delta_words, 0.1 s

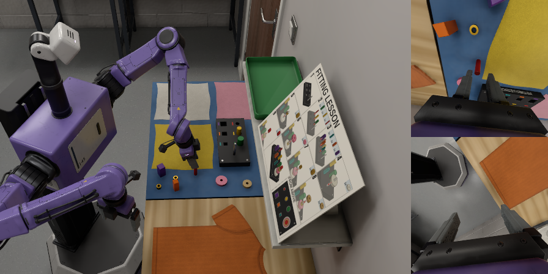R -236 1116 641, -1 100 0, 92 1 -38, 94. L -21 1289 1003, 27 96 2, -5 -1 100, 33. Base. Camera 1367, 1 75 66, 100 -2 0

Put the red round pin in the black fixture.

R right 1 away 1 L right 3 down 26 near 6 tipaway 0 B500500500
